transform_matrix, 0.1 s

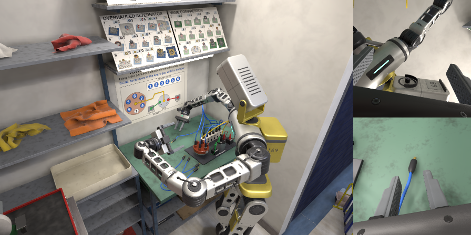R 403 -504 83, 37 65 -67, 87 -50 0, 34. L 387 38 413, -69 -71 -13, 41 -53 74, 110. Base. Camera 342 911 1043, 4 -86 -52, -100 -5 -1
right matrix: 0.332 0.866 0.375 0.403 0.577 -0.500 0.646 -0.504 0.747 0.002 -0.665 0.083; gripper: 0.034
left matrix: 0.598 0.412 -0.688 0.387 -0.459 -0.528 -0.715 0.038 -0.658 0.743 -0.127 0.413; gripper: 0.110
base: 0.000 0.000 0.000

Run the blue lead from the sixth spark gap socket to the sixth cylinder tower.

right matrix: 0.393 0.838 0.378 0.407 0.590 -0.545 0.596 -0.496 0.705 -0.011 -0.709 0.078; gripper: 0.028
left matrix: 0.598 0.412 -0.688 0.388 -0.459 -0.528 -0.715 0.037 -0.658 0.743 -0.127 0.412
